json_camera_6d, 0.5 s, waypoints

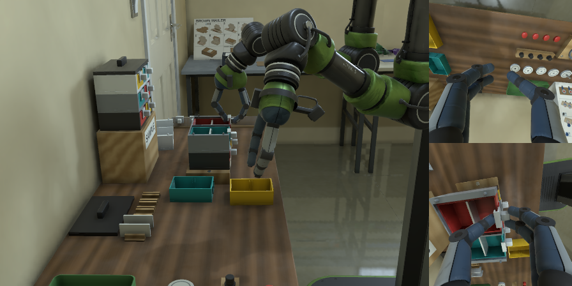R 47 -75 1334, 1 92 39, 99 3 -10, 15, tips 0 -15 145, 12 20 147, -12 14 145. L 80 38 828, -22 91 36, -4 36 -93, 21, tips 0 20 145, 12 -19 147, -12 -19 147. Base. Camera 542, -3 -94 -35
{"right": {"position": [0.047, -0.075, 1.334], "rotation": [0.101, -0.389, 0.916, 0.995, 0.026, -0.099], "gripper": 0.015, "thumb": [0.000, -0.015, 0.145], "index": [0.012, 0.020, 0.147], "middle": [-0.012, 0.014, 0.145]}, "left": {"position": [0.080, 0.038, 0.828], "rotation": [0.975, 0.219, 0.045, -0.037, 0.358, -0.933], "gripper": 0.021, "thumb": [0.000, 0.020, 0.145], "index": [0.012, -0.019, 0.147], "middle": [-0.012, -0.019, 0.147]}, "base": [0.000, 0.000, 0.000]}

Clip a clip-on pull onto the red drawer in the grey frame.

{"right": {"position": [0.046, -0.062, 1.339], "rotation": [0.101, -0.386, 0.917, 0.995, 0.029, -0.098], "gripper": 0.001, "thumb": [0.000, -0.004, 0.141], "index": [0.012, 0.003, 0.140], "middle": [-0.012, 0.010, 0.144]}, "left": {"position": [0.080, 0.037, 0.828], "rotation": [0.975, 0.219, 0.045, -0.037, 0.358, -0.933], "gripper": 0.022, "thumb": [0.000, 0.020, 0.145], "index": [0.012, -0.018, 0.146], "middle": [-0.012, -0.019, 0.147]}, "base": [0.000, 0.000, 0.000]}
